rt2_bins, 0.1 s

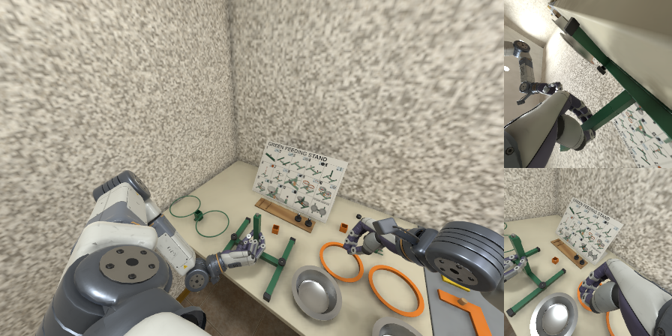R 482 42 1098, -17 30 -94, 87 49 0, 0, tips 16 41 123, 24 50 125, 6 49 124, -10 41 61, -21 40 55. L 413 305 973, 96 22 18, -22 98 -2, 13, tips 11 -31 124, 21 -59 125, 4 -60 125, -10 -43 56, -22 -42 51. Base. Head 42 34. Camera 112 57 1522, 62 56 -55, 67 -74 0

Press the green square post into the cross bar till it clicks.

0 128 128 128 128 128 128 255 128 128 128 128 128 128 128 128 128 128 128 128 128 128 128 128 128 127 128 128 128 254 128 128 128 128 127 129 128 128 128 128 128 128 128 128 128 128 128 128 128 128
